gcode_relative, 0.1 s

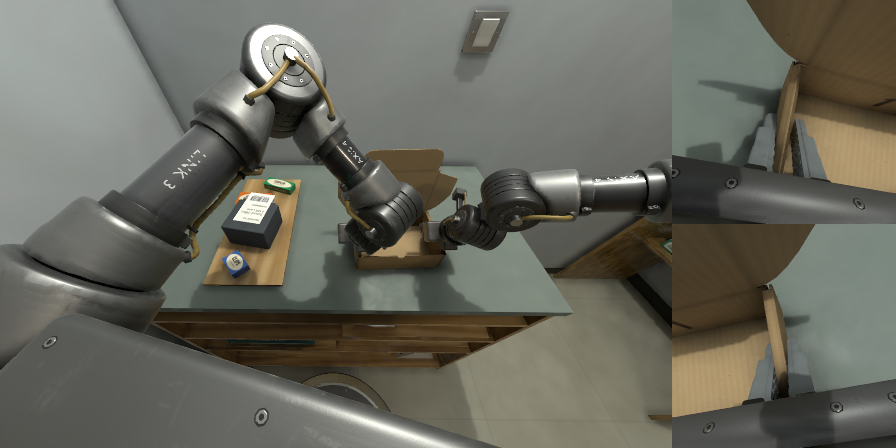R 573 -140 32, 55 17 -82, 29 -96 0, 9. L 515 58 34, 55 16 -82, 29 -96 0, 17. Base. Head 14 49. Camera 125 19 531, 63 16 -76, 25 -97 0

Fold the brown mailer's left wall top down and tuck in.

T1 G91 G1 X0.0 Y0.0 Z0.0 A0.0 B0.0 C0.0 S0.2
T2 G91 G1 X0.0 Y0.0 Z0.0 A0.1 B0.0 C-0.1 S9.7
